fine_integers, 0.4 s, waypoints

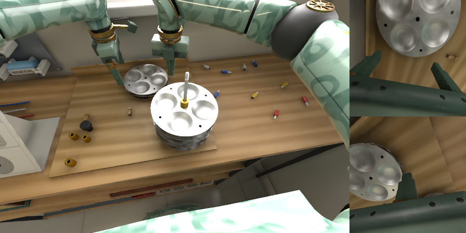R 603 -70 91, 0 1 -100, -31 -95 -1, 0. L 636 113 92, 1 -5 -100, -100 -2 -1, 110. Base. Camera 180 -12 438, 54 -9 -84, -17 -99 0
60261,-6996,9104,-30961,4919,-25,0,63625,11330,9223,22218,-21799,582,11000,0,0,0

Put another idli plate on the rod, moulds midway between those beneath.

60298,-6904,5526,-30949,4925,-67,19,63654,11216,5643,22177,-21690,737,11000,-25,13,4
